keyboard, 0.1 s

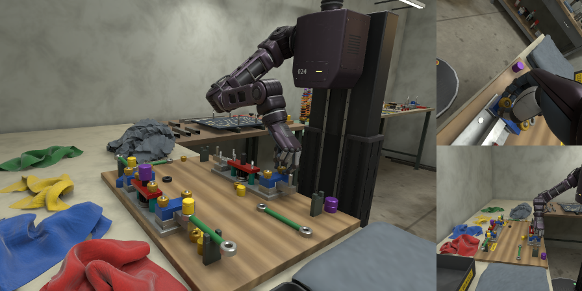R 174 230 679, -15 98 14, 68 20 -71, 16, tips 13 24 105, 20 53 106, 4 53 105, -9 36 47, -18 35 43. Base. Camera 319, 1 25 97, 100 -3 0

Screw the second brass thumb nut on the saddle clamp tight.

> q11 z7 thumb 0 -3 0 index 0 2 0 middle 0 2 0
